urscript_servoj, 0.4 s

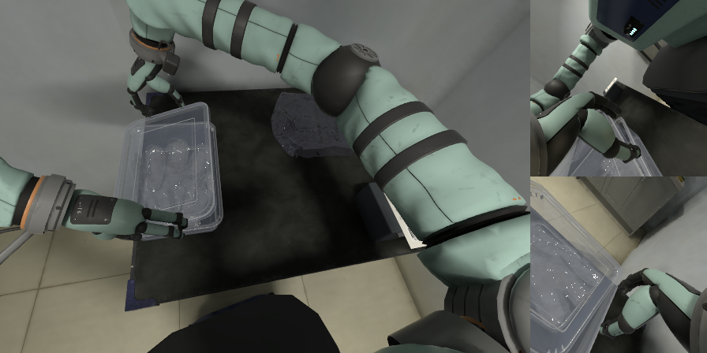R joints 100 27 -61 63 116 -95 7, 610 22 111, -5 -30 -95, 22 93 -30, 58, tips 9 5 105, 16 76 106, 4 75 105. L joints 79 75 -64 135 131 -46 -34, 348 64 111, -5 -29 -95, 27 92 -30, 60, tips 13 -3 104, 17 -75 105, 3 -76 105. Torso joints 126. Base. Head -20 44. Camera 218 -27 462, 44 -25 -86, -33 -94 10
servoj([1.7490, 0.4720, -1.0630, 1.1074, 2.0215, -1.6653, 0.1238]) # right
rq_move(71) # right
set_thumb([0.009, 0.005, 0.105]) # right
set_index([0.016, 0.076, 0.106]) # right
set_middle([0.004, 0.075, 0.105]) # right
servoj([1.3777, 1.3133, -1.1156, 2.3636, 2.2870, -0.8010, -0.5888]) # left
rq_move(67) # left
set_thumb([0.013, -0.003, 0.104]) # left
set_index([0.017, -0.075, 0.105]) # left
set_middle([0.003, -0.076, 0.105]) # left
set_torso([0.126])
set_base([0.000, 0.000, 0.0000])
set_head([-0.3478, 0.7666])

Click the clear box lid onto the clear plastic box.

servoj([1.6365, 0.5503, -0.9965, 1.2471, 1.9495, -1.5188, 0.0732]) # right
rq_move(81) # right
set_thumb([0.013, 0.006, 0.105]) # right
set_index([0.018, 0.075, 0.106]) # right
servoj([1.5092, 1.2430, -1.2219, 2.3619, 2.1243, -0.8670, -0.3625]) # left
rq_move(70) # left
set_thumb([0.002, -0.004, 0.104]) # left
set_middle([0.002, -0.075, 0.105]) # left
set_base([0.000, 0.000, -0.0001])
